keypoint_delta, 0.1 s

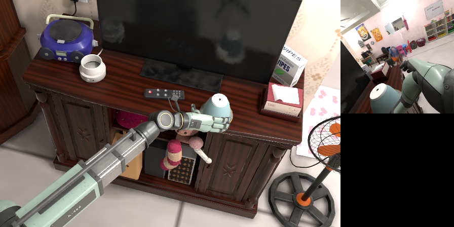R 221 1133 855, 45 51 74, 87 -7 -48, 96, tips 15 -26 115, 21 120 116, 4 120 117, -13 121 113. Camera 2069, 5 80 60, 100 -6 0

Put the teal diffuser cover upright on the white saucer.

R491485485500501500500500500t500500500i500500500m500500500r500500500
